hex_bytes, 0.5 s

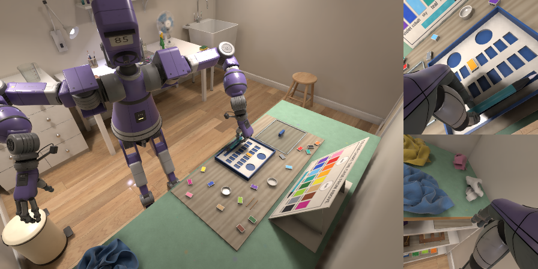R -574 667 421, 0 100 0, 10 0 -100, 96, tips 15 -12 123, 21 106 124, 4 106 125, -13 107 122. L 185 806 886, -21 94 27, -69 -34 63, 1, tips 15 -35 124, 16 -58 126, 7 -44 64, -10 -42 56. Base. Camera 854, -2 65 76, 100 3 0

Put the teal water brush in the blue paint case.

80080080080080080000080080080080080080080080080080080080080D7CA88080D8007C3FFF800800800800800800800800800800800800800800800
